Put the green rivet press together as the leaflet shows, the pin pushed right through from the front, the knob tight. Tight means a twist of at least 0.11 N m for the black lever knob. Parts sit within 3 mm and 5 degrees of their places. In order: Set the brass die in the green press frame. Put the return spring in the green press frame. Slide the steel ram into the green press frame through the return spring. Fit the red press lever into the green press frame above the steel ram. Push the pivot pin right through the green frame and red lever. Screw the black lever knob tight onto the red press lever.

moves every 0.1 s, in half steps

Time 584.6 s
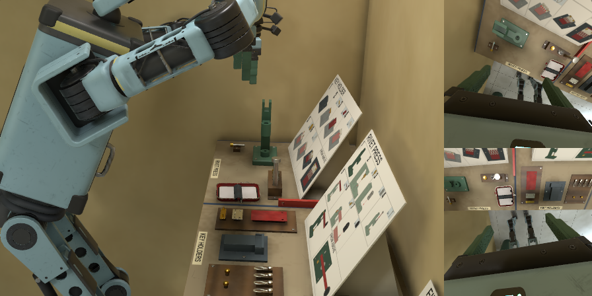C521 R511602650499600500516500401110e501560574 L521626730500600500516500401110e466603773

R500500500500500500497 L500500500500500500496
R499506494500502500500 L499506494499502498500
R499516485500504500490 L501514484499506494487e493492508
R497534468500510500500 L501528468497512486500e487488514
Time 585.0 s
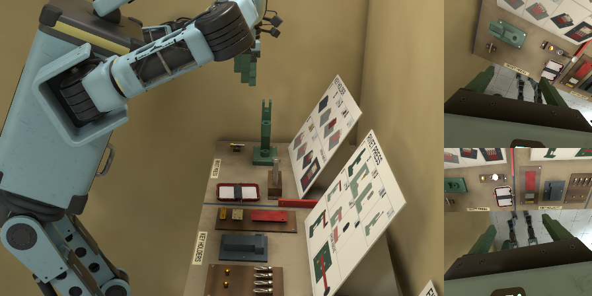C521 R511604648499600500513500401097e501560573 L522628728504600499513499401095e465602773

R493554452500516500489 L501540450495520478488e483498516
R491568439500520500500 L500552435492524472500e486518512
R492574432500522500490 L500560428490526469487
R491574430500524500500 L500560426492528468500
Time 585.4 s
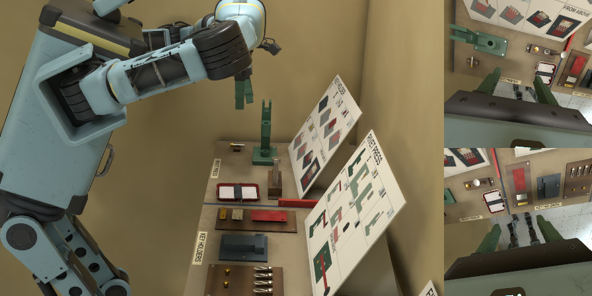C521 R510619634500600500498500400076e500567559 L522640713524597492493494400070e462606775

R491574430500524500489 L500558426492528468488
R491576430500522500500e475534432 L500558426490528469500
R491576430500522500489 L500558426490528469488
R491574430500522500500 L499558424492528468500
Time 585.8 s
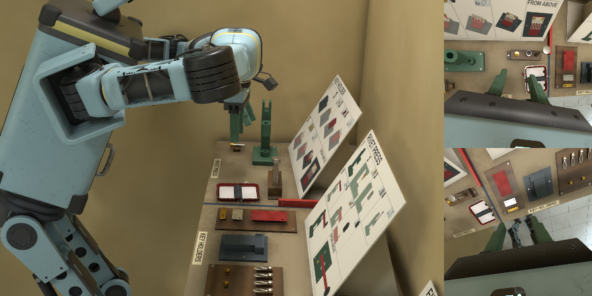C521 R508636619500600500480500402053e495575544 L522653697544588480471493405045e461615774

R491574430500522500490 L499558424492528468489
R491576430500524500500 L500556426492528468500
R491576430498524501490 L498552431492526468496
R491572435500522500500 L497542447494520476500
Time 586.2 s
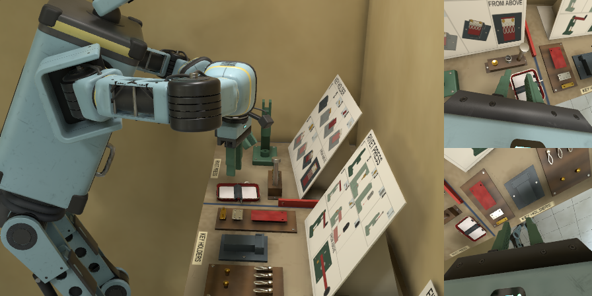C521 R507652603499600500463500407033e487586531 L522664682557575467451498413030e460627771

R492568437499520498497e456532455 L499528464494514485500
R493556447499516498500e462522466 L501514479497506490500
R496536466500512500500
R498518483 L500500500500500500500
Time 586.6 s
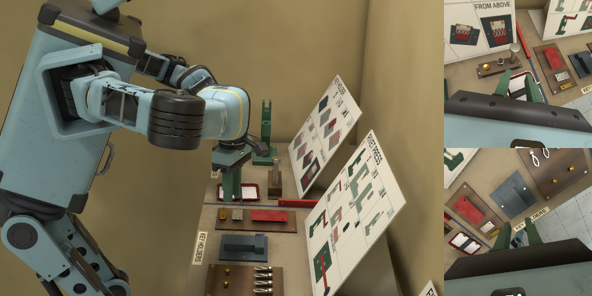C521 R506663594500600500453500412030e480591523 L522667678560571463447500415030e459631769

R499508494
L501500502
R500500500
hold
B502498505
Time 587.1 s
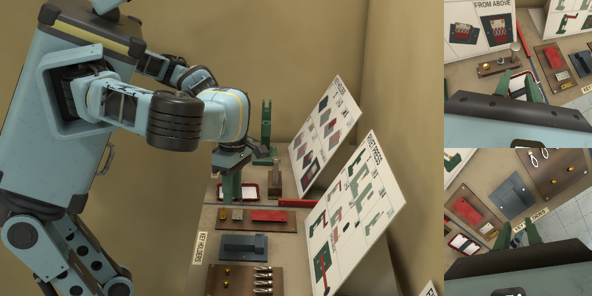C521 R506663593500600500453500412030e479592522 L522667678560571463447500415030e459631769

B506493516
B511487532
B517481547
L504502498 B521477559
